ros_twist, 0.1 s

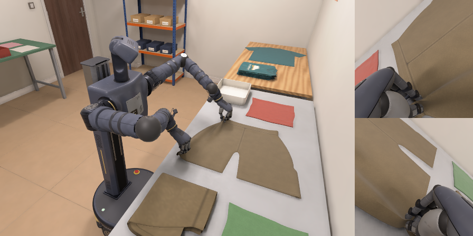R 402 11 39, 3 0 -100, 100 4 3, 0, tips 14 37 125, 23 51 126, 3 51 124, -12 47 122, -28 49 110. L 508 414 28, 3 0 -100, -100 -4 -3, 1, tips 16 -34 125, 22 -51 126, 3 -51 125, -13 -48 122, -28 -49 109. Base. Camera 763 -818 819, -37 76 -54, 89 45 2

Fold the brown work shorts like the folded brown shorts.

right_twist: {linear: {x: 0.034, y: 0.008, z: 0.146}, angular: {x: -0.01, y: -0.07, z: 0.00}}
right_gripper: {position: 0.000}
right_thumb: {thumb_x: 0.000, thumb_y: 0.000, thumb_z: 0.000}
right_index: {index_x: 0.000, index_y: 0.000, index_z: 0.000}
right_middle: {middle_x: 0.000, middle_y: 0.000, middle_z: 0.000}
right_ring: {ring_x: 0.000, ring_y: 0.000, ring_z: 0.000}
right_little: {little_x: 0.000, little_y: 0.000, little_z: 0.000}
left_twist: {linear: {x: 0.018, y: -0.004, z: 0.080}, angular: {x: 0.04, y: -0.10, z: -0.01}}
left_gripper: {position: 0.000}
left_thumb: {thumb_x: 0.000, thumb_y: 0.000, thumb_z: 0.000}
left_index: {index_x: 0.000, index_y: 0.000, index_z: 0.000}
left_middle: {middle_x: 0.000, middle_y: 0.000, middle_z: 0.000}
left_ring: {ring_x: 0.000, ring_y: 0.000, ring_z: 0.000}
left_little: {little_x: 0.000, little_y: 0.000, little_z: 0.000}
cmd_vel: {linear: {x: 0.000, y: 0.000}, angular: {z: 0.00}}
